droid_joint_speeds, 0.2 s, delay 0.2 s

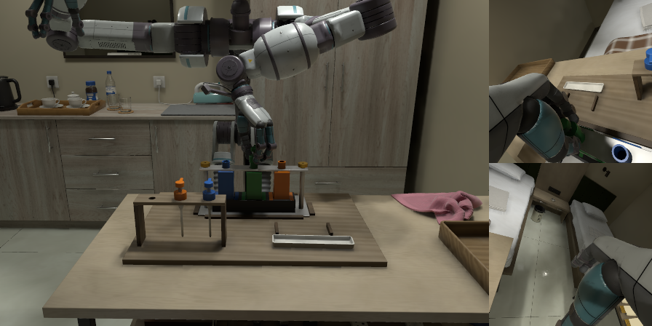R joints 110 88 -52 121 -103 99 -128, 531 -509 522, 0 0 -100, 91 -42 0, 119, tips 21 -14 152, 30 130 154, 6 130 155. L joints 123 27 -113 116 63 -96 136, 653 53 185, 2 1 -100, -71 -70 -2, 21, tips 20 -35 153, 34 -76 155, 9 -77 154. Torso joints 486. Base. Camera 1794 46 535, -95 -2 -31, -2 100 0

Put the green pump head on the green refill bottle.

[0.00, 0.00, 0.00, 0.00, 0.00, 0.00, 0.00, 0.00, 0.000, 0.000, 0.000, 0.000, 0.000, 0.000, 0.000, 0.000, 0.000, 0.00, 0.02, 0.00, 0.04, -0.01, -0.01, 0.01, 0.95, 0.002, -0.021, -0.003, 0.000, 0.000, 0.000, -0.001, 0.005, 0.002, 0.000, 0.000, 0.000, 0.00]
